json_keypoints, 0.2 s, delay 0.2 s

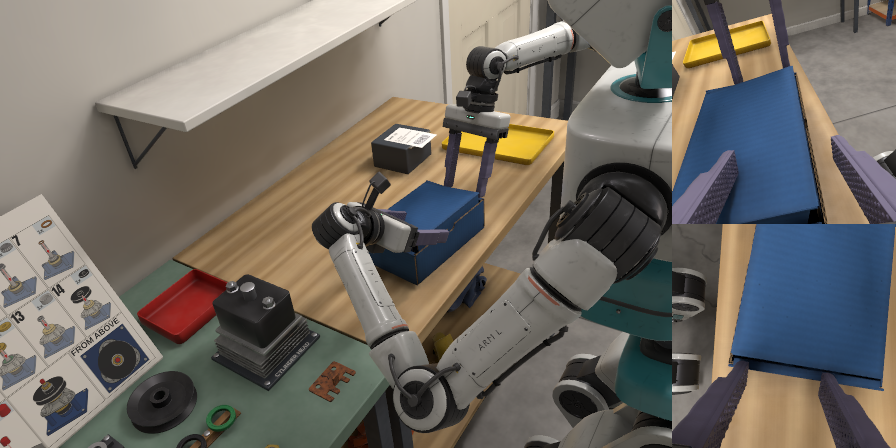R 422 -129 85, 5 33 -94, 99 -12 1, 69. L 422 58 100, -8 -85 -53, -99 13 -7, 91. Base. Camera -83 849 761, 56 -61 -56, -79 -59 -15
{"right": {"points": [416.1, -167.8, 198.1, 378.0, -123.3, 84.4, 465.8, -134.3, 85.2]}, "left": {"points": [431.1, 159.6, 162.9, 367.2, 65.3, 95.9, 476.5, 50.8, 103.2]}, "base": [0.0, 0.0, 0.000]}

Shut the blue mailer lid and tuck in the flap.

{"right": {"points": [416.2, -166.3, 185.0, 377.0, -123.6, 70.9, 465.3, -134.6, 71.2]}, "left": {"points": [432.9, 159.0, 142.8, 367.4, 65.0, 77.1, 476.7, 50.5, 81.5]}}
